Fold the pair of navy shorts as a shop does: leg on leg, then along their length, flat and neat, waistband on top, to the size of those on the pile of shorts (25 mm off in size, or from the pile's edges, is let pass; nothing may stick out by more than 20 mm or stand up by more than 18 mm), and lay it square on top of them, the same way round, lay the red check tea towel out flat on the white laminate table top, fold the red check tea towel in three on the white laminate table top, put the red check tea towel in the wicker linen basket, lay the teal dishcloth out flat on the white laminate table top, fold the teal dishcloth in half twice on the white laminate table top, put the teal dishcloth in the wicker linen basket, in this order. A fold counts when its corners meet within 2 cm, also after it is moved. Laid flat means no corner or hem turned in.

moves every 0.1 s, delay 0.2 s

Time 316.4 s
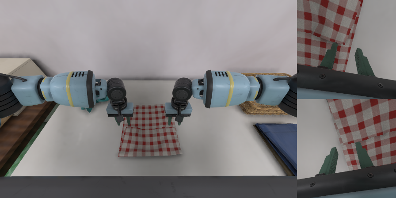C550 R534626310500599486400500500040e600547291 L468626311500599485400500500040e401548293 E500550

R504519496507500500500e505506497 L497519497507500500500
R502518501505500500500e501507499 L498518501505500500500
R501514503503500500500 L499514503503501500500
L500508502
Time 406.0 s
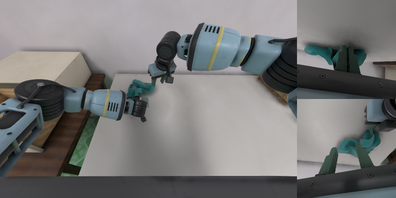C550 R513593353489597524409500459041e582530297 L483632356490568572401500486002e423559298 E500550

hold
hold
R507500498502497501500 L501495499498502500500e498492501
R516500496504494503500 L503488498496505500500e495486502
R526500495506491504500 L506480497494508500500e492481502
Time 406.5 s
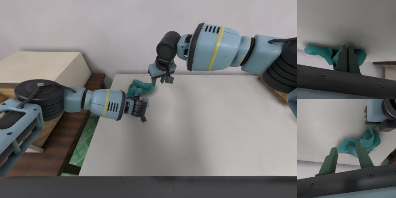C550 R513592353489597524409500459041e582530297 L483632356490568572401500486002e423559298 E500550

R532501493507489505500 L508476496493509500500e490478501
R534501491508487506500 L508471496492510500500e490475500
R533501491508487506500 L508469494491510500500e489474499
R528500492508488506500 L507467494491510500500e491473499
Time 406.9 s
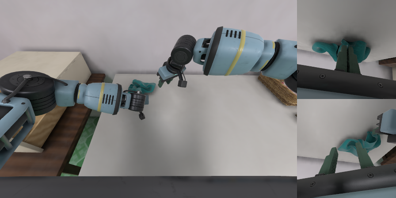C550 R522592350481593530415499448041e597531292 L485624355497574568400499496002e420551299 E500550

R522500493508488506500 L505469494491510501500
R515500495506490505500 L504474495491512502500
R510500496504492505500 L502480495491513504500
R507501496503492505500 L501482496492513505500
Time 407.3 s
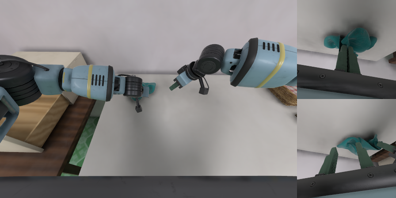C550 R534593347466587536426500432041e615535282 L488611352506582557401499512002e416540299 E500550

R508501495503492505500 L501480496492513505500
R508500495503492505500 L501477494491514505500
R507500494503492506500 L501475493491514505500e501482498
R506500495504493506500 L500474494491513505500e503481498
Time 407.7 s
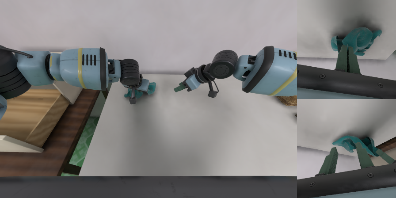C550 R538593345456582536435499424041e622539276 L489602350511589545405496531002e415533298 E500550

R505501495504493505500 L501474494491514505500
R504500495503492505500 L501473494492514505500
R504500495503492505500 L500475493492513505500
R505500496503492505500 L500474493491513505500
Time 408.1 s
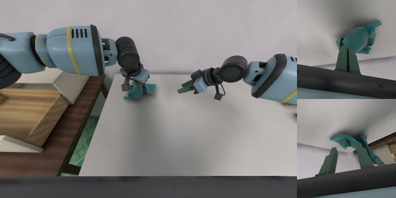C550 R541593343446576536443498418041e627542270 L489592348512594532413495548002e415526297 E500550

R504500495503492505500 L501474493491514504500
R503500496504493506500 L501474494492514504500
R502500496504493506500 L501474493492514505500
R502500496503492506500 L501472493494514506500e514484498
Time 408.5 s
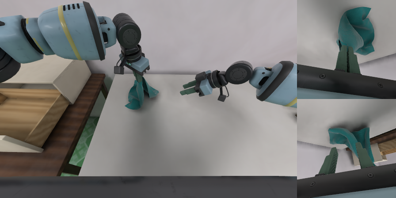C550 R543593340436570531455499411041e630546266 L490579345511598516426497568002e418522297 E500550

R501500495502492506500 L502471493497514506500
R500500494502492507500 L502470492500514507500
R500500494502493507500 L502469492501515507500
R499500494501493507500 L503467493502515507500
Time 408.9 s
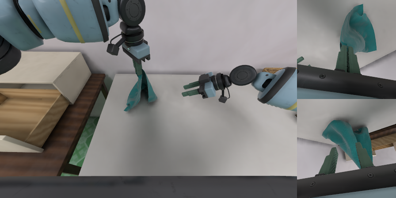C550 R544593339428563528464500407041e631550264 L490568342506600507441498580002e424516296 E500550

R498500493501492508500 L504469492502515507500
R498501494502492508500 L504469492502515507500e513481493
R498500494502493508500e499508499 L503468492501515507500e513480492
R498500494501493507500 L503468493501515507500e513482492
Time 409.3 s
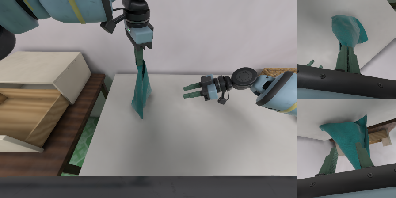C550 R543593336419554521474499403041e632555262 L491555339497600508460492591002e429509294 E500550

R498500494501492507500 L504468493502515506500e512483492
R498501494501492508500 L504469493502515507500
R498500495502493508500 L504469493502514507500
R499500495502494506500 L503475494502511505500
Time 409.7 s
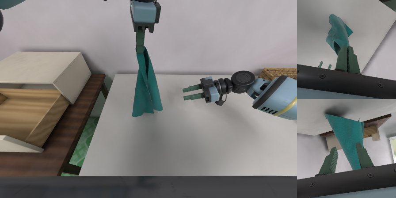C550 R543593334411545512486499401041e631559262 L493541336490599512483487598002e434501291 E500550

R499500496501496504500 L502483495501508504500
R499499499500498502500 L500491498500505502500
L500497500
R500500500
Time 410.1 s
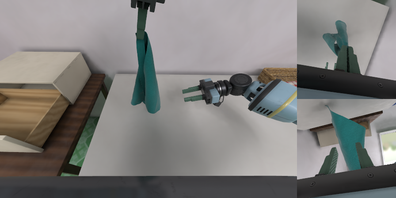C550 R542593331406535504496500400041e629563262 L494529333484597517503483598002e438496288 E500550

hold
hold
hold
hold
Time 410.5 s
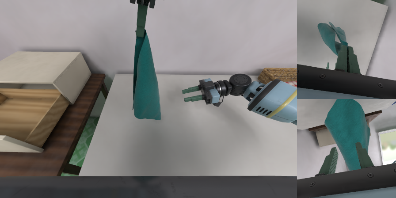C550 R542593331406534503497500400041e629563262 L494528333484597518506483598002e439496288 E500550

hold
hold
hold
hold
